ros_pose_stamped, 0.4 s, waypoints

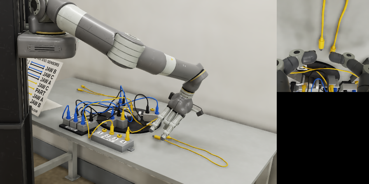R 578 19 57, -26 18 -95, -65 -76 3, 23, tips 0 -24 157, 30 125 157, 0 22 160, -30 124 157. Base. Camera 249 -1306 636, 13 95 -30, 99 -11 6
pose: {position: {x: 0.5778, y: 0.0195, z: 0.0571}, orientation: {x: -0.926, y: 0.341, z: 0.158, w: 0.042}}
gripper: {position: 0.0226}
thumb: {thumb_x: 0.0000, thumb_y: -0.0238, thumb_z: 0.1574}
index: {index_x: 0.0303, index_y: 0.1245, index_z: 0.1569}
middle: {middle_x: 0.0000, middle_y: 0.0221, middle_z: 0.1600}
ring: {ring_x: -0.0303, ring_y: 0.1242, ring_z: 0.1574}
base: {forward: 0.0000, left: 0.0000, turn_left: 0.000}

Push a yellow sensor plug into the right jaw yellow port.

pose: {position: {x: 0.5771, y: 0.0201, z: 0.0472}, orientation: {x: -0.926, y: 0.342, z: 0.156, w: 0.044}}
thumb: {thumb_x: 0.0000, thumb_y: -0.0243, thumb_z: 0.1579}
index: {index_x: 0.0303, index_y: 0.1248, index_z: 0.1567}
middle: {middle_x: 0.0000, middle_y: 0.0221, middle_z: 0.1601}
ring: {ring_x: -0.0303, ring_y: 0.1243, ring_z: 0.1573}
